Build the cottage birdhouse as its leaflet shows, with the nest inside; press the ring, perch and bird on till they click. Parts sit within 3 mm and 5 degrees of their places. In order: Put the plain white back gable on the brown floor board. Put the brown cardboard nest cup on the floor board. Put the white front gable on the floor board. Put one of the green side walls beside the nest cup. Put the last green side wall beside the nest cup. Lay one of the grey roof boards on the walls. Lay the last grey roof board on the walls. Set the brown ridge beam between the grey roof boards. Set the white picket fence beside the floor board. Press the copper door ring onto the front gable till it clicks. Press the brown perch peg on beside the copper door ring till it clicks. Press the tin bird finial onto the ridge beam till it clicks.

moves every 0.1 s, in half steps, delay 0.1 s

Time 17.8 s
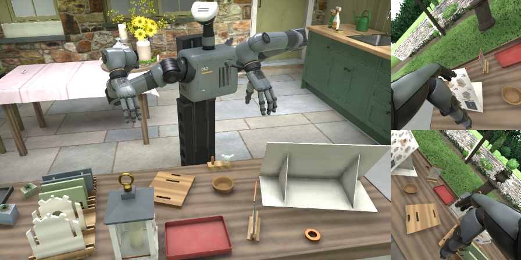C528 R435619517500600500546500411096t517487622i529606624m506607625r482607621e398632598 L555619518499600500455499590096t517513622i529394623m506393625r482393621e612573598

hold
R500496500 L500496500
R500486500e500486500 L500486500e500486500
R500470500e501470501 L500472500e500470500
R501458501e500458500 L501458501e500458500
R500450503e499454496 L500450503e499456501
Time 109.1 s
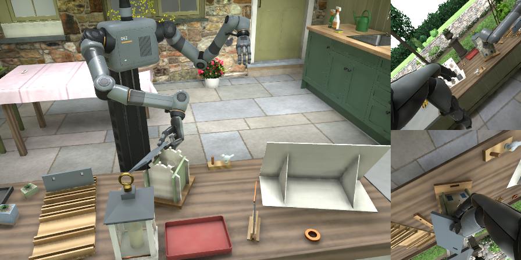C528 R461662522433530432556581481003t517536624i524556625m506555624r487542556e395613571 L557609642499598479503521598096t517513622i529394623m506393625r482393621e507624713

R500502497
R504504502t506533484i498480491m500487493r500501500
R504504504
hold
R501502501
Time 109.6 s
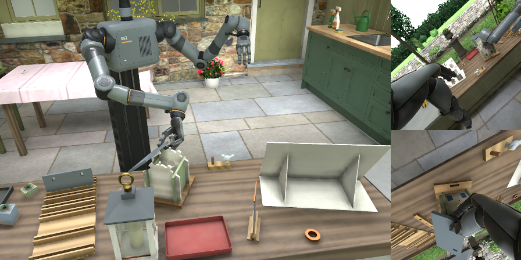C528 R461662522433530432556581481003t518536624i524556625m506555624r486543556e395613572 L557609642499598479503521598096t517513622i529394623m506393625r482393621e507624713

hold
hold
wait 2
R499496501
R494490503
R491488502
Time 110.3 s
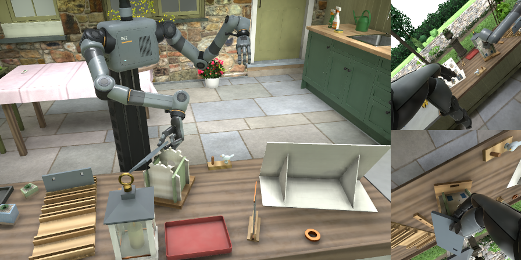C528 R461662522433530432556581481003t518537624i524556625m506555624r486543556e395613571 L557609642499598479503521598096t517513622i529394623m506393625r482393621e507624713

R491488502
hold
hold
Rt504533484
hold
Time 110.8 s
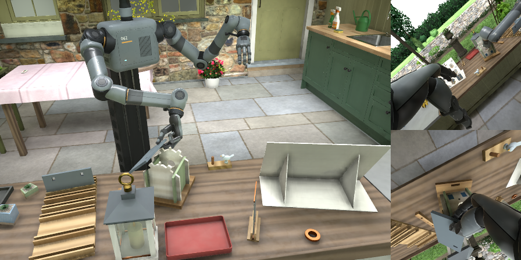C528 R459660523433530432556581481003t518537624i524556625m506555624r486543556e393613571 L557609642499598479503521598096t517513622i529394623m506393625r482393621e507624713

hold
hold
R500500500505498506500
R503502500509496510500
R504502499508498509500
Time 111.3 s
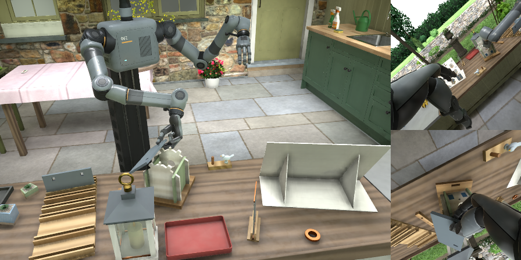C528 R459660522433530432554582483003t517537624i524556625m506556624r486543556e394613571 L557609642499598479503521598096t517513622i529394623m506393625r482393621e507624713

R504502499507498507500
R506502500
R503504500
R503508500
R504510499
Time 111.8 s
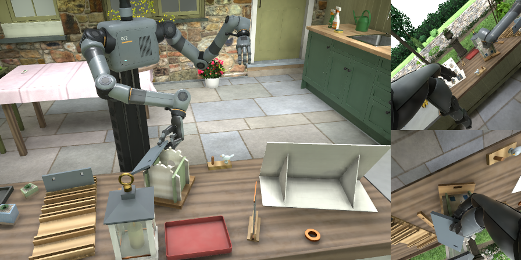C528 R460661522433530432550586488003t517537624i524556625m506555624r486543556e397612571 L557609642499598479503521598096t517513622i529394623m506393625r482393621e507624713

hold
hold
R503504500
hold
hold
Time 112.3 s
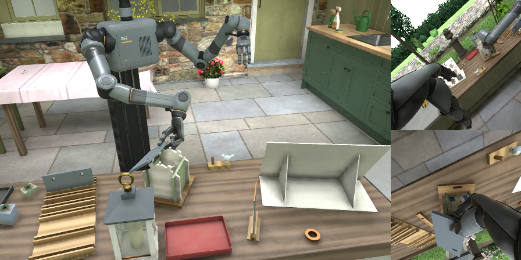C528 R461662522433529432550586487003t517536624i524556625m506555624r486543556e398612572 L557609642499598479503521598096t517513622i529394623m506393625r482393621e507624713

R501502499
R499502499
R499502496
hold
hold
R503504503
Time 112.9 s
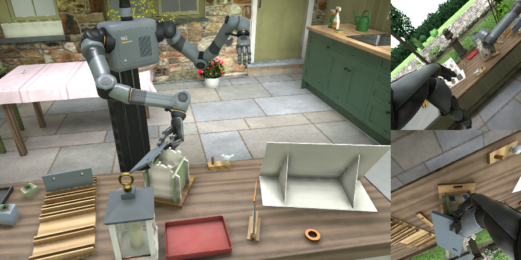C528 R460662521433530432550586488003t517536624i524556625m506555624r486543556e397612572 L557609642499598479503521598096t517513622i529394623m506393625r482393621e507624713

R503504506
R504502507t504533484i498479490m500489494
R504504507
R504504507
R503504503
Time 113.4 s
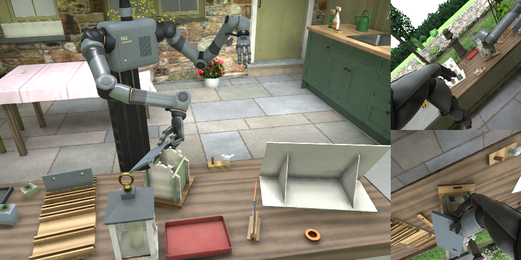C528 R461662523433530432550586487003t517536624i524556625m506555624r486543556e397612572 L557609642499598479503521598096t517513622i529394623m506393625r482393621e507624713

R501504499
R502504496
R502504496
hold
R501504499
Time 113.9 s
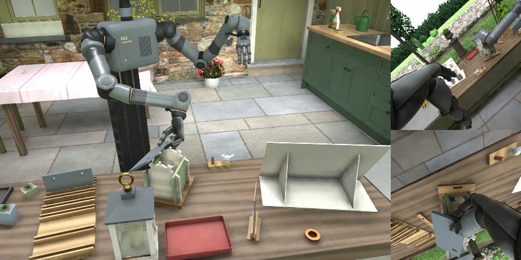C528 R461662522433529432550586487003t517536624i524556625m506555624r486543556e398612572 L557609642499598479503521598096t517513622i529394623m506393625r482393621e507624713

hold
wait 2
R499498501
R496492501
R493488501
R493488501
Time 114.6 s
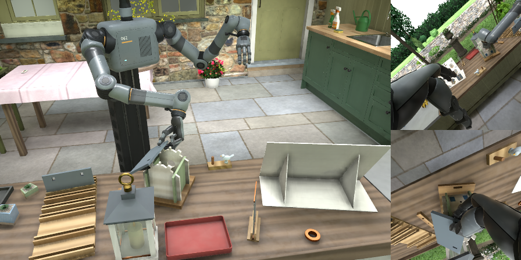C528 R460661522433530432550586488003t517536624i524556625m506555624r486543556e397612571 L557609642499598479503521598096t517513622i529394623m506393625r482393621e507624713

R496492501
hold
hold
hold
hold
R500502500496502496500m500486493
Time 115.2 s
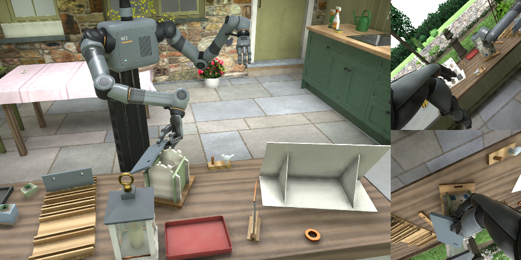C528 R459660522433530432550586488003t516537624i524555625m506556624r486543556e395612571 L557609642499598479503521598096t517513622i529394623m506393625r482393621e507624713

R500504500493502493500
R500504500492502491500
R500504500493500493500
R500506500
R503506497
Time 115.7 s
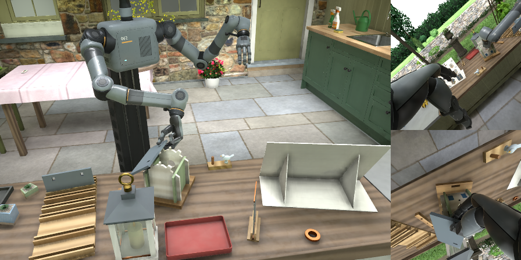C528 R460661522434531432555582484003t516537624i524555625m506556624r486543556e394613571 L557609642499598479503521598096t517513622i529394623m506393625r482393621e507624713

R506506497
R506508500
hold
R503504500500500500500
hold
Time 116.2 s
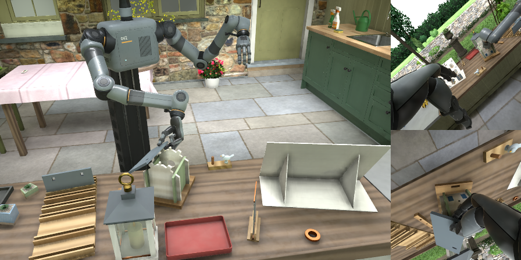C528 R460662522434530432555582483003t516536624i524555625m506555624r486543556e395613571 L557608642499598479503521598096t517513622i529394623m506393625r482393621e507624713

hold
hold
R501500499
R499500496
R500500494
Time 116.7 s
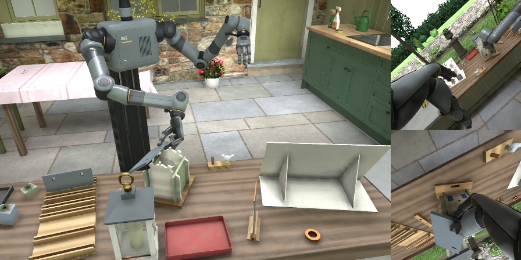C528 R460662522434530432555581483003t516536624i524555625m506555624r486543556e395613572 L557609642499598479503521598096t517513622i529394623m506393625r482393621e507624713

R500502494
R501502499
R503502503
R504502507
R504502507
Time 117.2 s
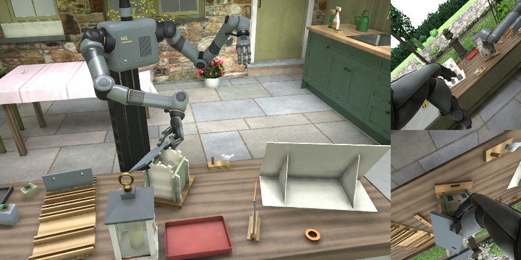C528 R460662522434531432555581483003t516536624i524555625m506555624r486543556e395613571 L557608642499598479503521598096t517513622i529394623m506393625r482393621e507624713

R503502506
R504502504
hold
R501502499
R502504496
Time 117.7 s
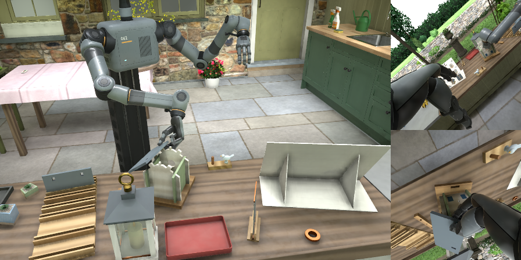C528 R461662523434530432555581483003t516536624i524556625m506555624r486543556e395613572 L557608642499598479503521598096t517513622i529394623m506393625r482393621e507624713

R500504494
hold
R501502499
hold
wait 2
R499496501
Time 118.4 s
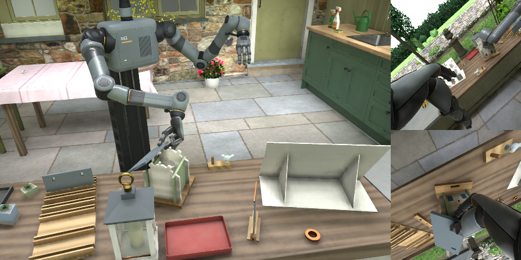C528 R461662522434530432555581483003t517536624i524556625m506555624r486543556e395613572 L557609642499598479503521598096t517513622i529394623m506393625r482393621e507624713

R494492503
R490490501
R490488501
hold
hold
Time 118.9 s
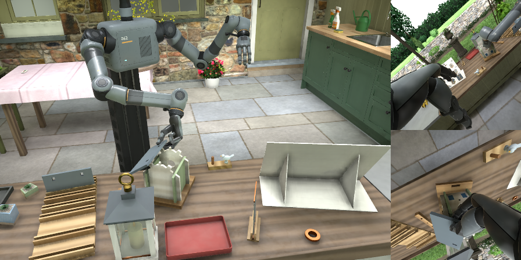C528 R459660522434531432556581483003t516536624i524555625m506556625r486543556e393613571 L557609642499598479503521598096t517513622i529394623m506393625r482393621e507624713

L500500500
hold
hold
hold
R503502500499498501500
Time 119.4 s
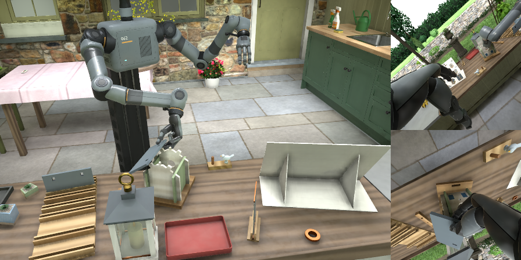C528 R459660522434531432555582483003t516536624i524555625m506556625r486543556e393613571 L557609642499598479503521598096t517513622i529394623m506393625r482393621e507624713

R507504499499494501500
R509506498
R506508497
R506508500
R506508500
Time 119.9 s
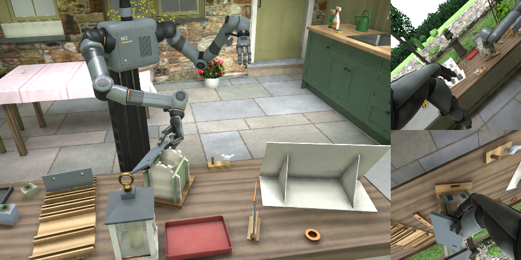C528 R461661522435530430555582484003t516536624i524555625m506556624r486543556e394613571 L557609642499598479503521598096t517513622i529394623m506393625r482393621e507624713

hold
hold
hold
hold
hold
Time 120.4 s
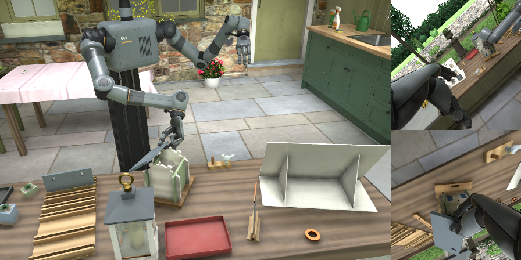C528 R461662522435530430555582483003t516536624i524556625m506555624r486543556e395613571 L557609642499598479503521598096t517513622i529394623m506393625r482393621e507624713

R500504500
R497502497t506533484m500487492
R499502496
R500504494
R501502499
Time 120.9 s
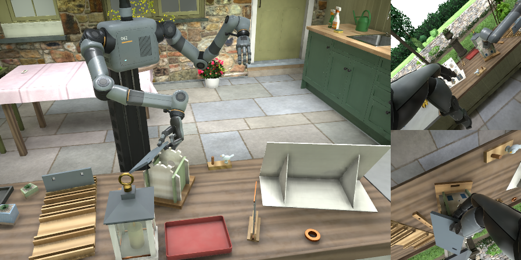C528 R461662521435530430555582484003t517536624i524556625m506555624r486543556e394613571 L557609642499598479503521598096t517513622i529394623m506393625r482393621e507624713

R501502504
R504504507
R504504507e500496497
R504502507
R504502504
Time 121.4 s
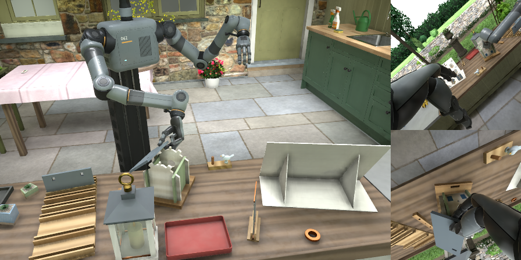C528 R461662522435530430555582484003t517536624i524556625m506555624r486543556e394613571 L557609642499598479503521598096t517513622i529394623m506393625r482393621e507624713

R503504500
R501504499
R502504496
hold
hold
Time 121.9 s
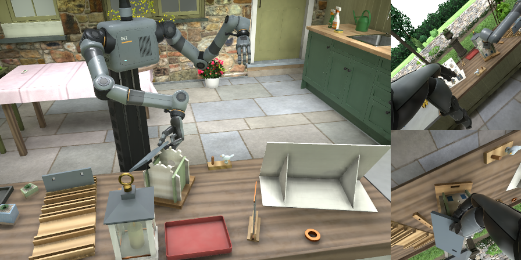C528 R461662522435530430555582484003t517536624i524556625m506555624r486543556e395613571 L557608642499598479503521598096t517513622i529394623m506393625r482393621e507624713

R501502499
hold
hold
hold
R499496501
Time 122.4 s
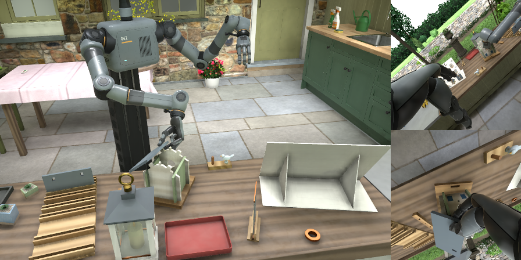C528 R461662522435530430555582484003t517536624i524556625m506555624r486543556e394613571 L557609642499598479503521598096t517513622i529394623m506393625r482393621e507624713

R496492501
R493488501
R493488501
hold
R499496501
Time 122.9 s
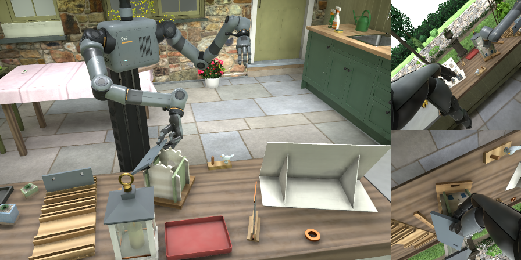C528 R460660522436530430555582484003t517536624i524555625m506555624r486543556e393613570 L557609641499598479503521598096t517513622i529394623m506393625r482393621e507624713

R499498501
hold
hold
hold
R500502500500500503500
R500506500503502506500
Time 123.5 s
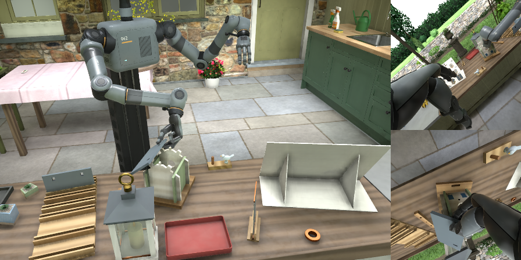C528 R459660522435530430555582484003t517536624i524555625m506555624r486543556e392613570 L557609642499598479503521598096t517513622i529394623m506393625r482393621e507624713

R500506500504502507500
R500506500
R501506499
R503506497
R506506497500500500500
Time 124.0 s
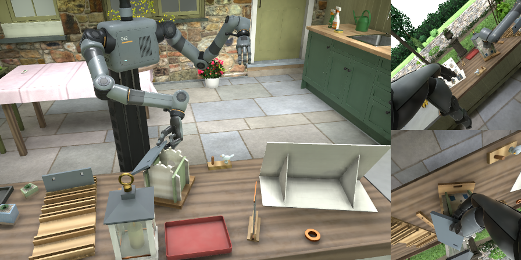C528 R460662522434529431552584485003t517536624i524555625m506555624r486543556e395612571 L557609641499598479503521598096t517513622i529394623m506393625r482393621e507624713

R507508499
Rt504533484i498479490m500489494
hold
hold
hold
hold
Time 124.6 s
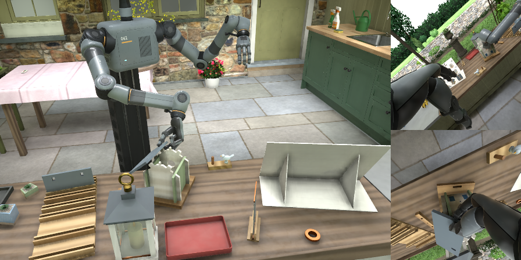C528 R460662522433529431552584485003t518536624i524556625m506554623r486543556e396612571 L557609642499598479503521598096t517513622i529394623m506393625r482393621e507624713

R501500499
R500500497
R500500494
R500500494
R501502499
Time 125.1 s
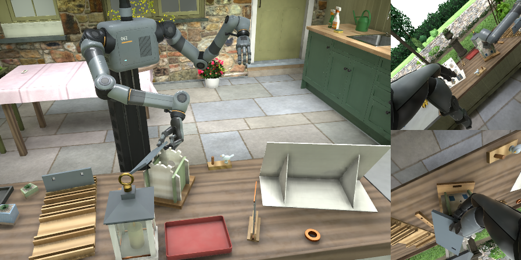C528 R460662521434529431552584485003t518536624i524556625m506554623r486543556e396612571 L557609642499598479503521598096t517513622i529394623m506393625r482393621e507624713

R503502503
R503502506
R504502507
R505502506
R504502504
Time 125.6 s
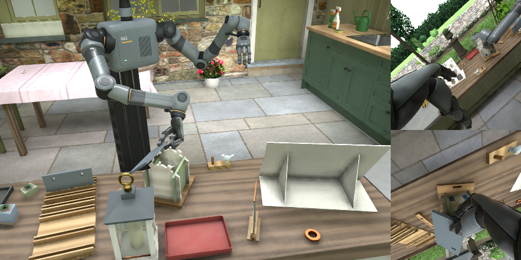C528 R460662522433529431552584485003t518536624i524556625m506554623r486543556e396613571 L557609642499598479503521598096t517513622i529394623m506393625r482393621e507624713

Rt502533484m500490495
R503504497
R502504496
R502502496
hold
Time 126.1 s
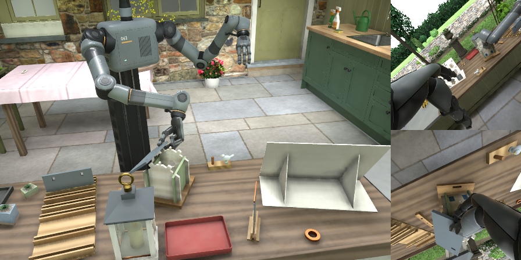C528 R460662522433529431552584485003t517536624i524555625m506554624r486543556e396613571 L557608642499598479503521598096t517513622i529394623m506393625r482393621e507624713

hold
hold
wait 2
R497498500
R493492501
R493490501
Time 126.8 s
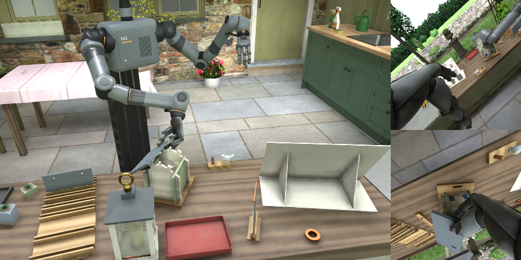C528 R460662522434529431552584485003t516536624i524555625m506555624r486543556e396612571 L557609642499598479503521598096t517513622i529394623m506393625r482393621e507624713

R493490501
hold
hold
R497498500
hold
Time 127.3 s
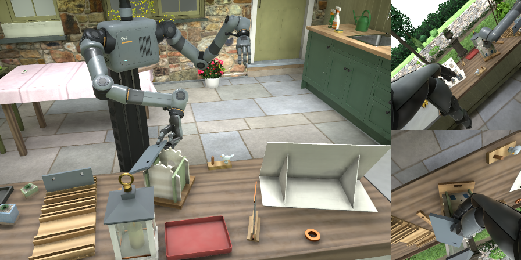C528 R459660522434529431552584486003t515536624i524555625m506556624r486543556e394612570 L557609642499598479503521598096t517513622i529394623m506393625r482393621e507624713

Rt506533484m500487493
hold
R501500501
hold
hold
R503500500495500494500
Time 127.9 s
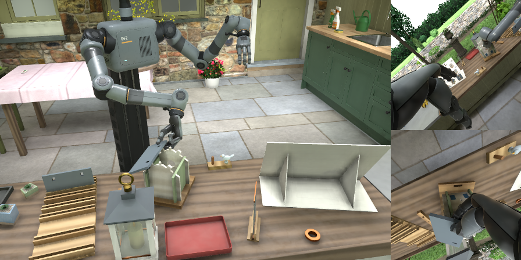C528 R459660522434529431552584486003t515536624i524555625m506556624r486543556e394612570 L557609642499598479503521598096t517513622i529394623m506393625r482393621e507624713

R506502500489500488500
R504502502489500488500t507533484
R504502502491498490500
R504504502
R506506500499500499500
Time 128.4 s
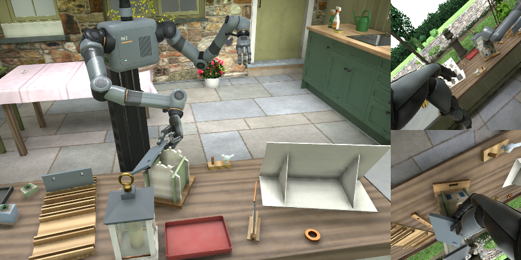C528 R460661522437530429559578480003t515536624i524554625m506556624r486543556e391614570 L557609641499598479503521598096t517513622i529394623m506393625r482393621e507624713

R507506499
R507508499
hold
hold
hold
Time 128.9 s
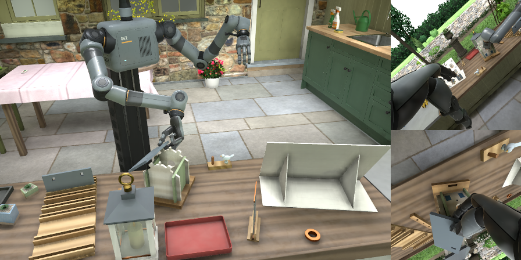C528 R461662522436529429559578479003t516536624i524555625m506555624r486543556e393614571 L557608642499598479503521598096t517513622i529394623m506393625r482393621e507624713

hold
hold
R500502497
R499502496
R499502496
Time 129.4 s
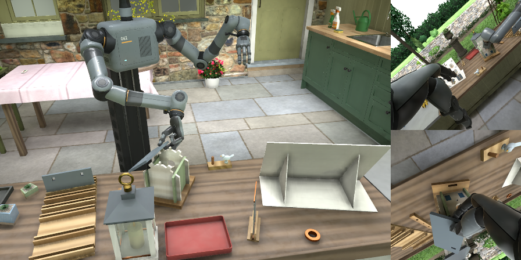C528 R461662522436529429559578479003t516536624i524555625m506555624r486543556e393614571 L557609642499598479503521598096t517513622i529394623m506393625r482393621e507624713

R499502496
R501502499
R503502503
R503502506t507533484m500488494
R503502506
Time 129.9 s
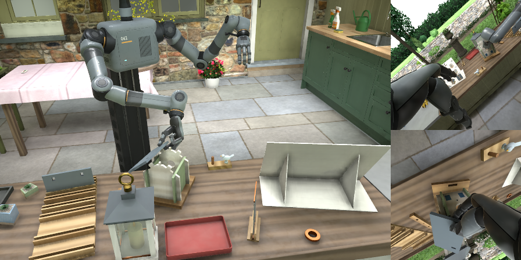C528 R461662522436529429559578479003t516536624i524555625m506555624r486543556e393614571 L557609642499598479503521598096t517513622i529394623m506393625r482393621e507624713

R503502506
R504504504
hold
R501502499
R500502497
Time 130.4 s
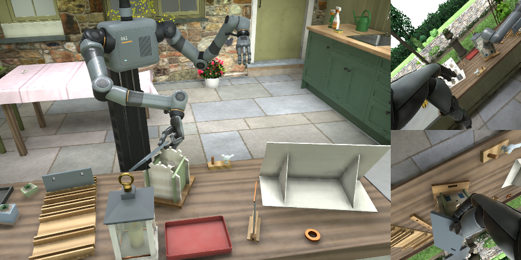C528 R461662523436529429559578479003t517536624i524555625m506555624r486543556e393614571 L557609642499598479503521598096t517513622i529394623m506393625r482393621e507624713

R500502494
hold
hold
hold
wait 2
R497496500
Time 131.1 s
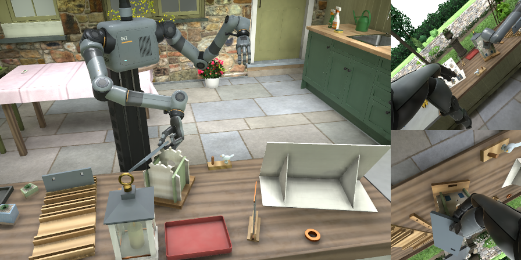C528 R461662522436529429559578479003t517536624i524555625m506555624r486543556e393614571 L557609642499598479503521598096t517513622i529394623m506393625r482393621e507624713

R493490501
R493488501500500500500
R493488501
R494492503
hold
